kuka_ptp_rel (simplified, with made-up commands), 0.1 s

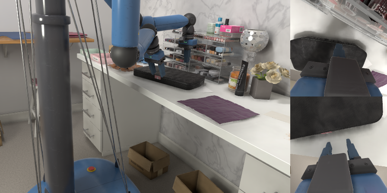R joints -43 -7 113 -11 -83 26, 394 20 822, 41 12 -91, 29 -96 0, 50. L joints -11 36 62 -3 -93 28, 654 108 854, 10 3 -99, 28 -96 0, 0. Torso joints 672. Base. Camera -347 -1015 1126, 52 79 -32, 85 -53 6

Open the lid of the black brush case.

R: PTP_REL {A1 0.09, A2 -0.29, A3 0.35, A4 0.06, A5 0.07, A6 -0.07}
L: PTP_REL {A1 -0.19, A2 -0.15, A3 0.44, A4 -0.13, A5 -0.25, A6 0.17}
L: GRIP(4.1)
